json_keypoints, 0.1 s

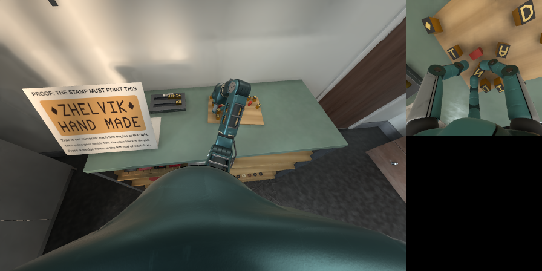R 588 -139 38, 18 8 -98, -90 -38 -20, 27, tips 0 -21 153, 19 11 153, -20 11 152. Base. Camera 97 -7 599, 50 -5 -86, -11 -99 0
{"arm": {"points": [566.1, -148.2, 155.2, 609.1, -130.0, 42.2, 567.1, -147.9, 32.9], "thumb": [0.0, -20.8, 152.7], "index": [18.5, 10.7, 152.8], "middle": [-19.6, 11.3, 152.5]}, "base": [0.0, 0.0, 0.000]}

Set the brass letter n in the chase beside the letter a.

{"arm": {"points": [566.1, -148.2, 154.9, 606.6, -131.1, 41.4, 569.7, -146.8, 33.2], "thumb": [0.0, -19.0, 151.6], "index": [16.2, 9.3, 152.6], "middle": [-17.6, 10.4, 152.4]}}
